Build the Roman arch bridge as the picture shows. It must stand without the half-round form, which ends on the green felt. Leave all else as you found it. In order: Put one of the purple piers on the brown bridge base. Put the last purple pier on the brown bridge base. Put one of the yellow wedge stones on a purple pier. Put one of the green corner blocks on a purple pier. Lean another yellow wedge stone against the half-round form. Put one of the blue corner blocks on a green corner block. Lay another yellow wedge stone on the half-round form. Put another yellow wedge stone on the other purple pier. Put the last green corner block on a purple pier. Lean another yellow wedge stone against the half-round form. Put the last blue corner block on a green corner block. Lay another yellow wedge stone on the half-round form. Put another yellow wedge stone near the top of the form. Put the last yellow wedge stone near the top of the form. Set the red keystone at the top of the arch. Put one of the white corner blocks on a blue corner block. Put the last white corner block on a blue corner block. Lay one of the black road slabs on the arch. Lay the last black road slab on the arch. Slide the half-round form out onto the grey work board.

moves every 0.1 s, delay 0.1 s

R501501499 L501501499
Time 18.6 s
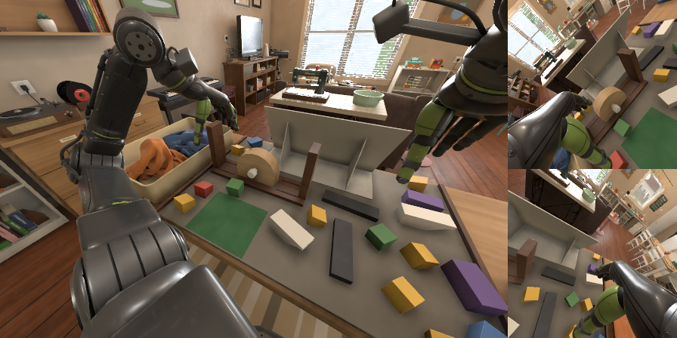C538 R565538307500600500571500571096t515488623i521606624m504606625r487607622l472604602e596513233 L476548350500600500429500429096t515512623i521394624m504394625r487393622l472396602e410559327 E545538

R501499499 L501499499
R500495499e498492501 L500494499e500491501
R500489499e498485501 L500488499e500485500
R501484499e498480500 L501483499e500480500
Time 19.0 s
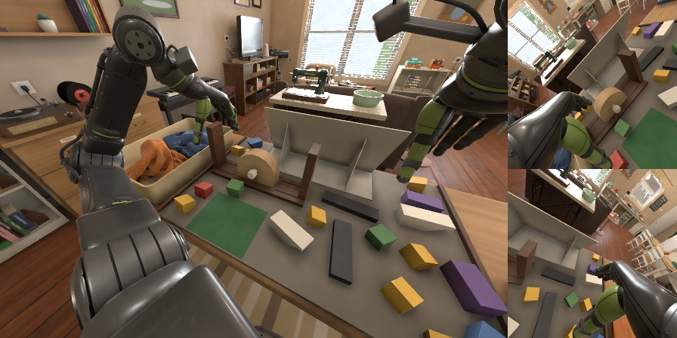C538 R565538307500600500571500571096t515488623i521606624m504606625r487607622l472604602e596514233 L476548349500600500429500429096t515512623i521394624m504394625r487393622l472396602e410560327 E545538

R501479499e497478500 L501479499e501476501
R501475499e496476500 L501476499e502473502
R500478499e497477501 L500478499e501475501
R500481498e498478501 L500481499e500477500
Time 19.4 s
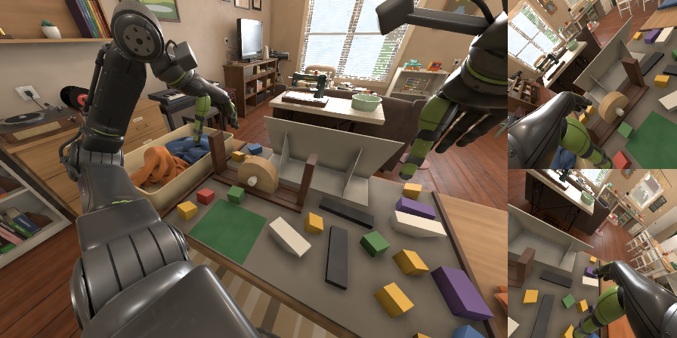C538 R565536307500600500571500571096t515488623i521606624m504606625r487607622l472604602e595512233 L476547349500600500429500429096t515512623i521394624m504394625r487393622l472396602e410557328 E545538

R500482498e498478500 L500482499e500478500
R501481499e498478500 L501480499e501477501
R501480499e498478501 L501479499e501477501
R501480499e498477501 L500480499e501477501
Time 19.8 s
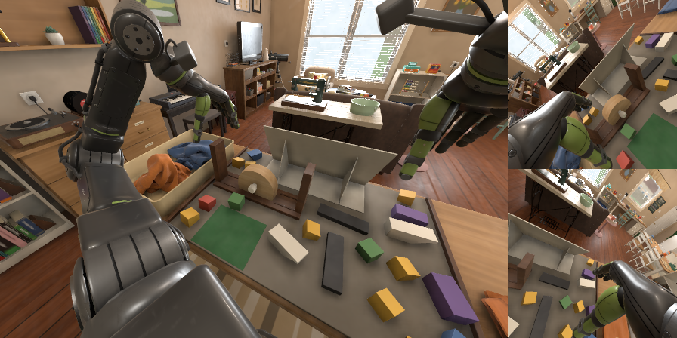C538 R565536307500600500571500571096t515488623i521606624m504606625r487607622l472604602e595513233 L476546349500600500429500429096t515512623i521394624m504394625r487393622l472396602e410558328 E545538

R500481499e498477501 L500481499e500477500
R500481499e498477501 L500480499e500477500
R500480498e498477500 L501479498e501476501
R501481498e498477500 L501480498e500477500
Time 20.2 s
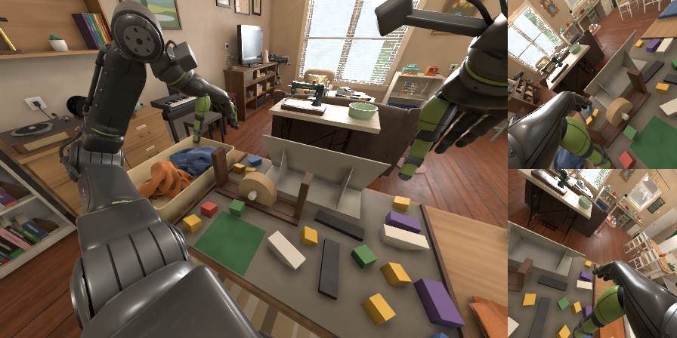C538 R565537307500600500571500571096t515488623i521606624m504606625r487607622l472604602e595513233 L476547350500600500429500429096t515512623i521394624m504394625r487393622l472396602e410559327 E545538

R501480498e498477501 L500481499e500477500
R500479499e498477501 L500480499e500477500
R500480499e498477501 L500480499e500477500
R500484498e499479501 L500484498e500480500
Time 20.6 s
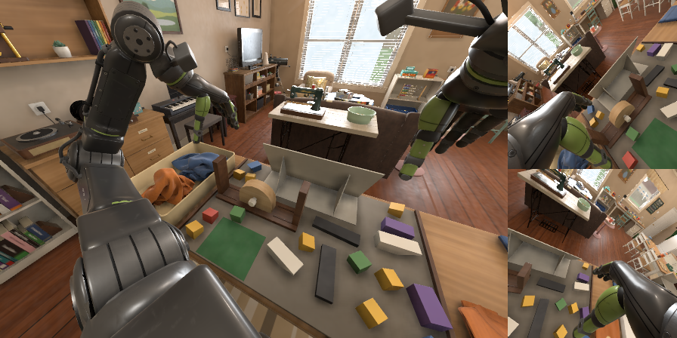C538 R565537307500600500571500571096t515488623i521606624m504606625r487607622l472604602e595512233 L476547350500600500429500429096t515512623i521394624m504394625r487393622l472396602e410558327 E545538

R500490498e500483501 L500489498e500485500
R500496498 L500495498
hold
L500500499
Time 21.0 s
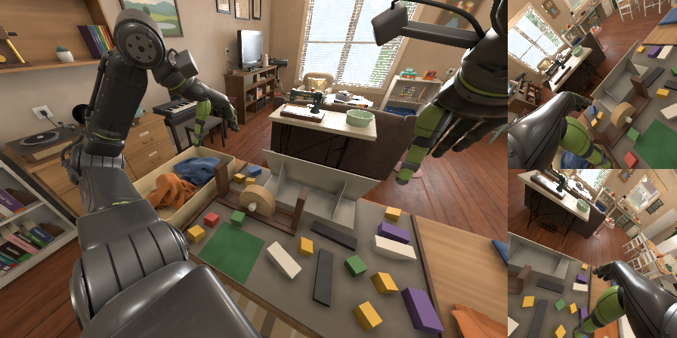C538 R565539307500600500571500571096t515488623i521606624m504606625r487607622l472604602e596513233 L476549349500600500429500429096t515512623i521394624m504394625r487393622l472396602e410560327 E545538

hold
hold
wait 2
Li501500500m501500500r500516501l500505502
L500500498i502500500r500543492l502529507
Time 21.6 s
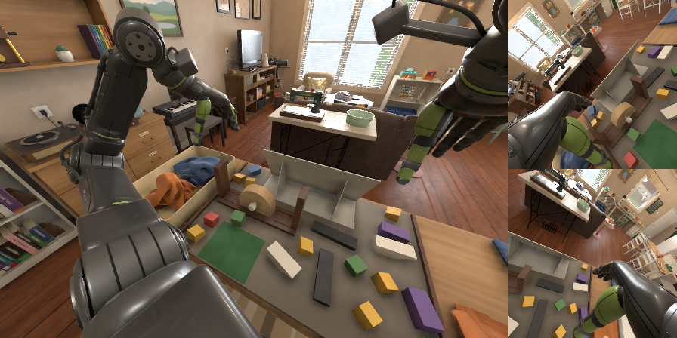C538 R565539307500600500571500571096t515488623i521606624m504606625r487607622l472604602e596513233 L476549350500600500429500429096t515512623i521394624m504394625r487393622l472396602e410559327 E545538

Li502500500m502500500r502561465l506557491
Lr503546448l507557463
Ll504530455
Lr501503482l500506469
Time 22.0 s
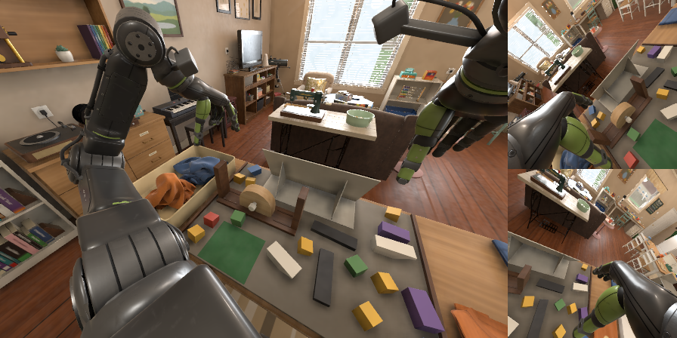C538 R565539307500600500571500571096t515488623i521606624m504606625r487607622l472604602e596513233 L476549349500600500429500429096t515512623i523395624m506394625r489458587l478455592e410559327 E545538

Ll500500491
Lr500499496l501500496
hold
Ri501500500m501500500r500484501l500495502 Lr500500498
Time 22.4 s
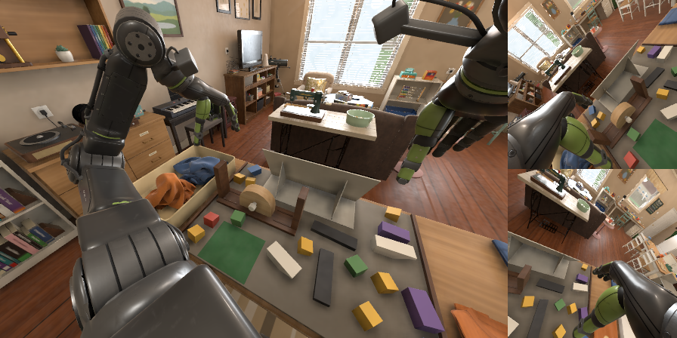C538 R565539307500600500571500571096t515488623i521606624m504606625r487607622l472604602e596513233 L476548349500600500429500429096t515512623i523394624m506394625r490460569l479462562e410559327 E545538

Ri502500500r500456492l502471507 Lr500500499
Ri502500500m502500500r502439465l506443491
Rr503455448l507443463
Rl504470455
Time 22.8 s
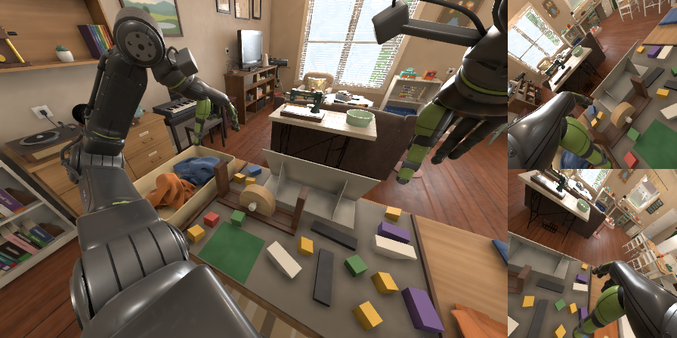C538 R565539307500600500571500571096t515488623i523605624m505606625r488559610l474570608e596513233 L476548349500600500429500429096t515512623i523394624m506394625r490460566l479461560e410559327 E545538

Rl500494469
Rl500500491
Rr500500496l501500496 E499500
E486508
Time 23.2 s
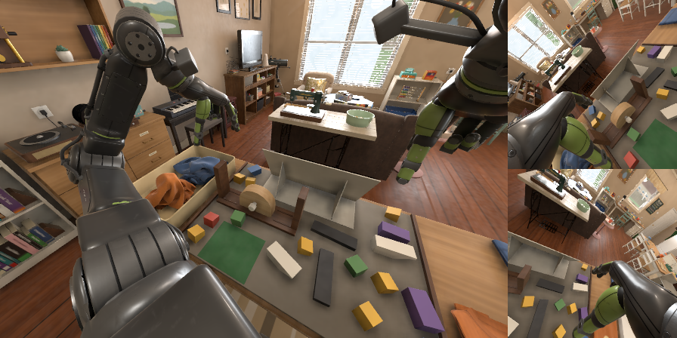C538 R565539307500600500571500571096t515488623i523606624m506606625r490540570l478539562e596513233 L476548349500600500429500429096t515512623i523394624m506394625r490460566l479461560e410559327 E545538

E461523
E435538
E424544
E436537
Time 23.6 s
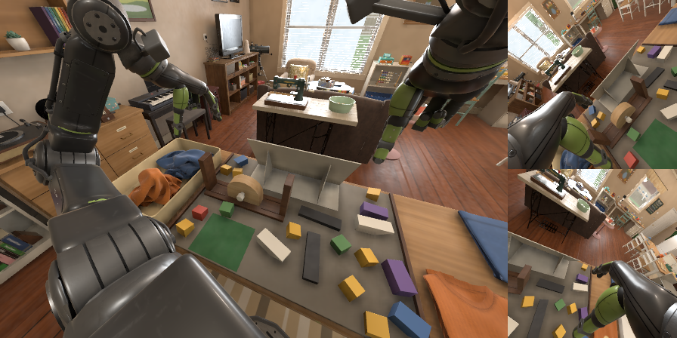C543 R554537316500600500561500579096t515488623i523606624m506606625r490540567l479539560e594511246 L461547346500600500439500421096t515512623i523394624m506394625r490460566l479461560e398557315 E538543

hold
hold
hold
hold
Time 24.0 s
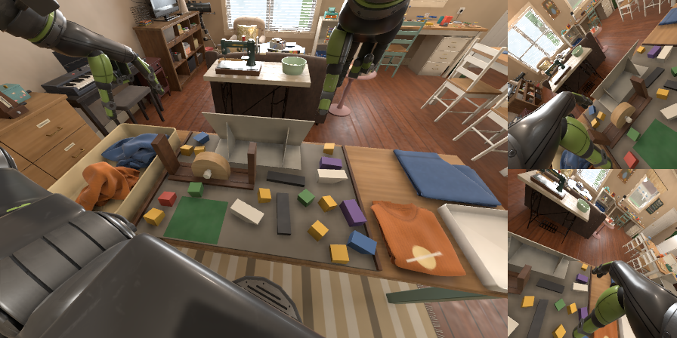C550 R534534327500600500542500591096t515488623i523606624m506606625r490540567l479539560e588509267 L436544336500600500458500409096t515512623i523394624m506394625r490460566l479461560e382555293 E525550

hold
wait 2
B500502501
B500507504
B500515509
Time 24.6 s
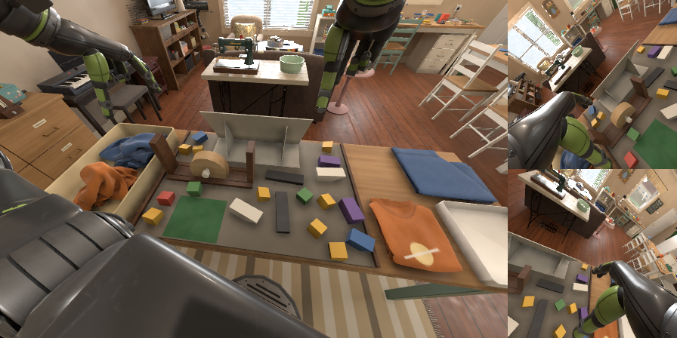C550 R533534327500600500542500591096t515488623i523606624m506606625r490540567l479539560e588509268 L436544336500600500458500409096t515512623i523394624m506394625r490460566l479461560e381555292 E525550

B501523514
B501531518
R497501501 B501539522
B500545526
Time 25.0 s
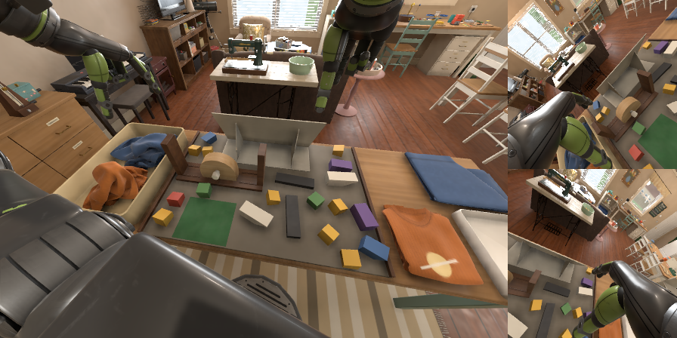C550 R533534327500600500542500591096t515488623i523606624m506606625r490540567l479539560e587509269 L435544336500600500458500409096t515512623i523394624m506394625r490460566l479461560e380555292 E525550

B500549529
B500552531
B500554532
B500555532
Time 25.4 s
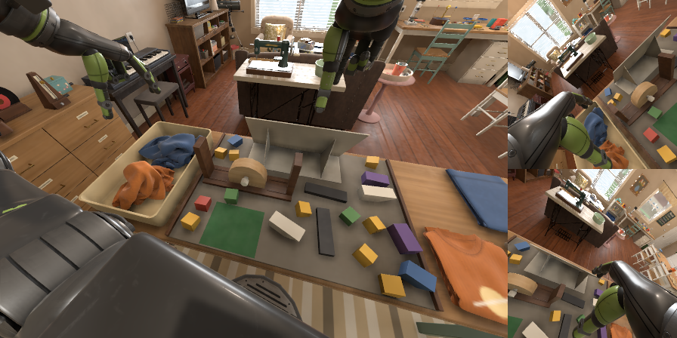C550 R533534327500600500542500591096t515488623i523606624m506606625r490540567l479539560e585509271 L435544336500600500458500409096t515512623i523394624m506394625r490460566l479461560e378555292 E525550

B501554532
B501552531
B500549529
B500545526
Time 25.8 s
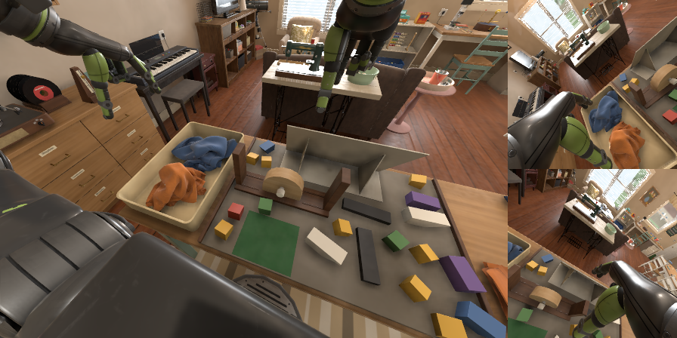C550 R534534327500600500542500591096t515488623i523606624m506606625r490540567l479539560e589509268 L436544336500600500458500409096t515512623i523394624m506394625r490460566l479461560e382555292 E525550

B501539523
B501533519
B500525515
B500517510
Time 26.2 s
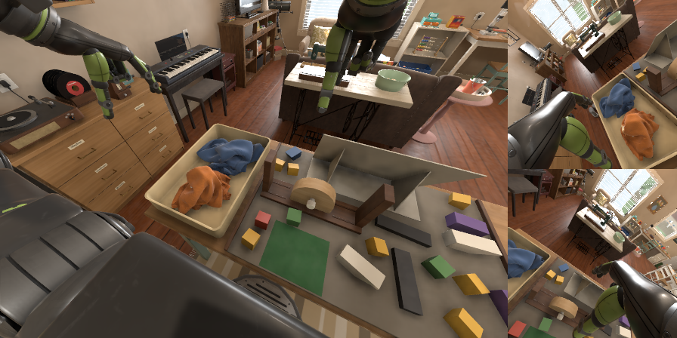C550 R534534327500600500542500591096t515488623i523606624m506606625r490540567l479539560e590509267 L436544336500600500458500409096t515512623i523394624m506394625r490460566l479461560e383555292 E525550

B500508505
hold
hold
hold
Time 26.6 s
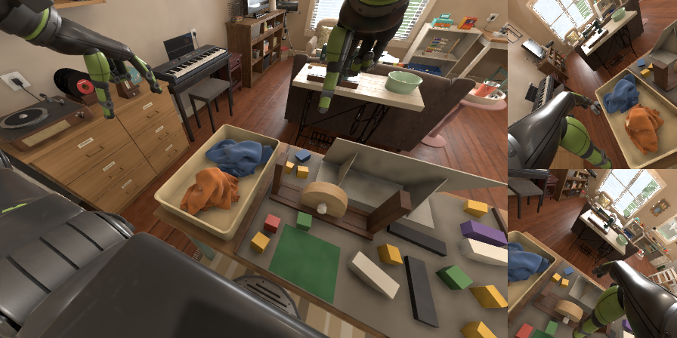C550 R534534326500600500542500591096t515488623i523606624m506606625r490540567l479539560e590509267 L437544336500600500458500409096t515512623i523394624m506394625r490460566l479461560e382554292 E525550

hold
hold
hold
hold
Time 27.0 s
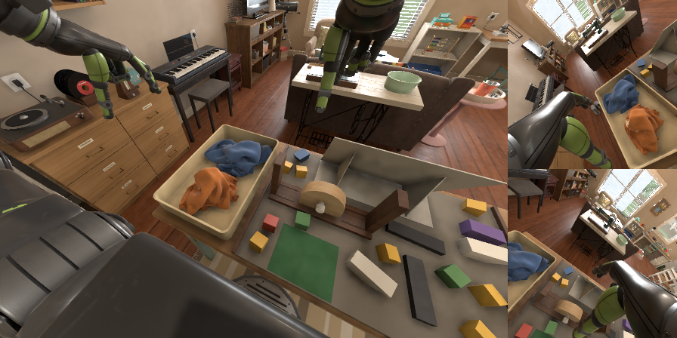C550 R533534327500600500542500591096t515488623i523606624m506606625r490540567l479539560e588509268 L436544336500600500458500409096t515512623i523394624m506394625r490460566l479461560e382555292 E525550

hold
R501501498 E497500
E479498
E449495
